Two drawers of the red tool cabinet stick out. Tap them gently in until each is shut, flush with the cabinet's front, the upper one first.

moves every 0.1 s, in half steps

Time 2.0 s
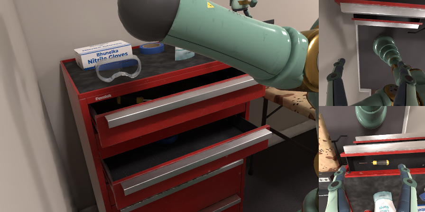C527 R558543460500600500410500456083t500451596i500549597e620510454 L508522395500600500590500543083t500550596i500451597e498509341

R504498498 L504498498
R504508493506500502500
R504522485516500508500
R506540474524500512500
R508560460530500514500
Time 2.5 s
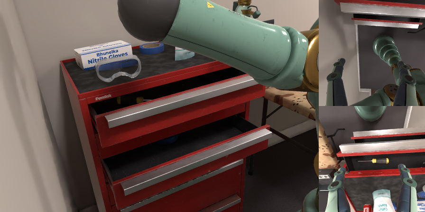C527 R558550456494599514410501456083t500450596i500549597e623511455 L508522395500600500590500543083t500550596i500451597e498509341

R507578451531500515500
R505588450531500515500
R504592451533500517500e476520504
R503594453533500517500e459520500
R498596462531500515500
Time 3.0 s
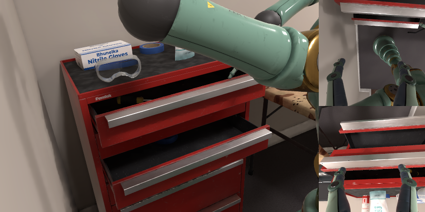C527 R558575443480588543410501456083t500450596i500549597e619516456 L508522395500600500590500543083t500550596i500451597e498509341

R489598478531500515500
R481576505532500518500
R475542534532500518500
R476516545530500514500
R484504538524500512500
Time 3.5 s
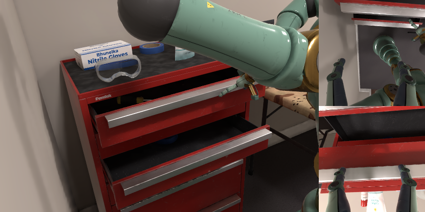C527 R552589449468568566410500456083t500450596i500549597e607527455 L508522395500600500590500543083t500550596i500451597e498509341

R484498538516500508500
R479498547
R473498561e506498502
R471498567e506496502
R473496561e500500500
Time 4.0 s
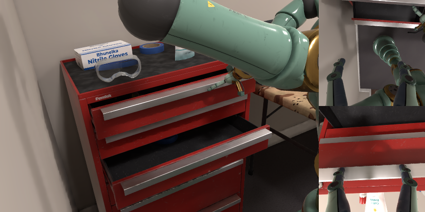C527 R545590463467564569410500456083t500449596i500550596e608528455 L508522395500600500590500543083t500550596i500451597e498509341

R479496550t500502501
R485496537i500499501
R491498526i500498501
R493498518
R496498515i500499500
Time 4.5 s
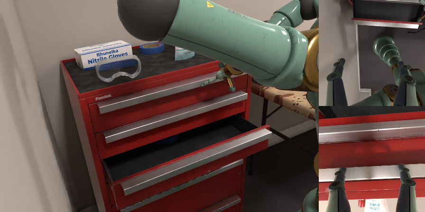C527 R541590472467564569410500456083t500451597i500549597e608528455 L508522395500600500590500543083t500550596i500451597e498509341

R502498501t500499500
R511498483
R522502461i500501500
R530510442
R536520428e491508498
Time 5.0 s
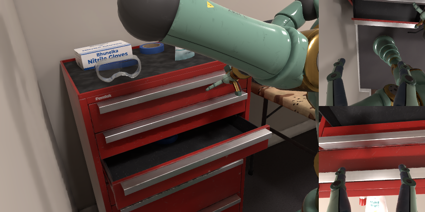C527 R546591462467564569410500456083t500450597i500550597e608529456 L508522395500600500590500543083t500550596i500451597e498509341

R539530421e479514493
R539542421e475530492
R538552425e475548492 L503498500
R535562433e473558488
R531572440
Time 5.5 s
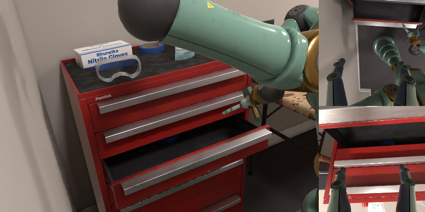C527 R555606443467564569410500456083t500450597i500550597e602539453 L508522395500600500590500543083t500550596i500451597e498509341

R525580451
R522586461
R514592473e507592479
R507594485e529604480
R504590498e539594478
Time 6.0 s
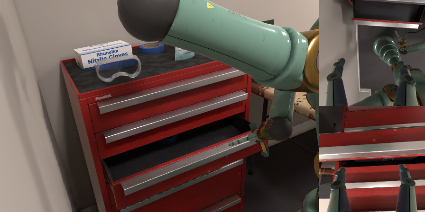C527 R559631435467564569410500457083t500450597i500550597e601563447 L508522395500600500590500543083t500550596i500451597e498509341

R499580507e536576475
R498562509e529558477
R498542509e524540484
R499522507e516522490
hold
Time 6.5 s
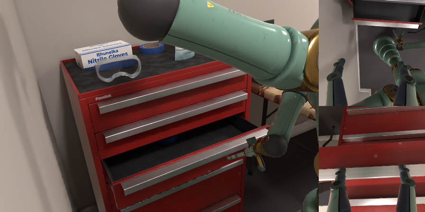C527 R558644437467564569410500457083t500450597i500550597e609578442 L508522395500600500590500543083t500550596i500451597e498509341

hold
R501498498
hold
hold
R503496497
hold
R503498500
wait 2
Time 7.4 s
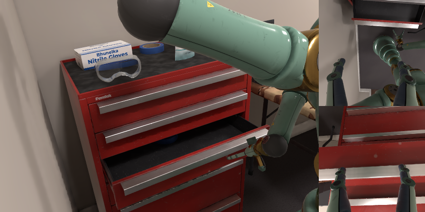C527 R558643437467564569410500456083t500450597i500550597e609578442 L508522395500600500590500543083t500550596i500451597e498509341

R495498512e509504502
R490500525e513506503
R487500531e507500504
R486498533
R480498543
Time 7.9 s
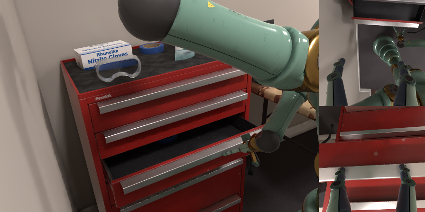C527 R555644444467565569410500456083t500449597i500550597e610578443 L508522395500600500590500543083t500550596i500451597e498509341

R473498558t500501500i500499500
R468498567
R468498570
R470496568t500502500i500498500e480486502
R471496564e478488498
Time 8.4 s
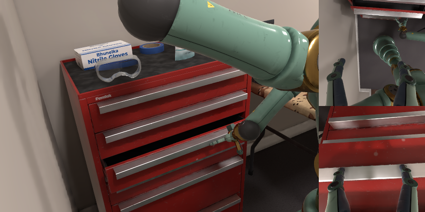C527 R546644461467564569410500456083t500449596i500550596e607575444 L508522395500600500590500543083t500550596i500451597e498509341

R475496555e481492495
R481496544
R487498531i500498501
R489498522t500502501
R493498518t500501501
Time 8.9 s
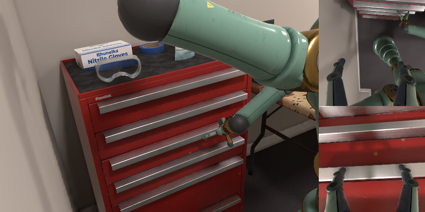C527 R541643471467564569410500457083t500451596i500549597e603574442 L508522395500600500590500543083t500550596i500451597e498509341

R497498510i500500501
R505498494t500499500i500501500
R513496475
R524494455
R533492439
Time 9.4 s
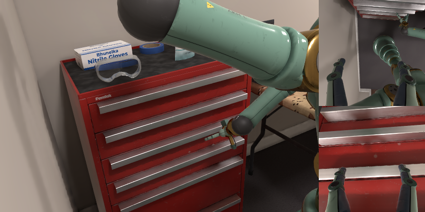C527 R544643465467564569410500456083t500451597i500549597e606574443 L508522395500600500590500543083t500550596i500451597e498509341

R537486427e521498512
R539480421e517496511
R538478425e515500507
R534480437e512502502
R524484455e507502501
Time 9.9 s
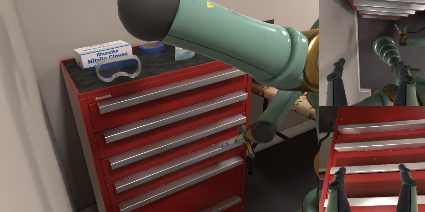C527 R554638446467564569410500456083t500451597i500549597e610574446 L508522395500600500590500543083t500550596i500451597e498509341

R516490472e503502500
R509494486
hold
R501498498
hold
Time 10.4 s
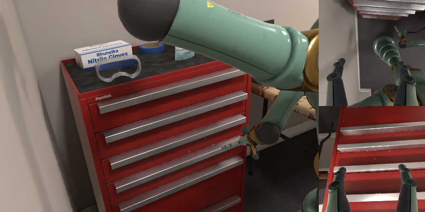C527 R555637444467564569410500457083t500451597i500549597e611574446 L508522395500600500590500543083t500550596i500451597e498509341

hold
hold
hold
hold
hold
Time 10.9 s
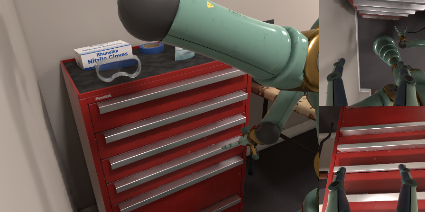C527 R555637444467564569410500457083t500451597i500549597e611574446 L508522395500600500590500543083t500550596i500451597e498509341

done
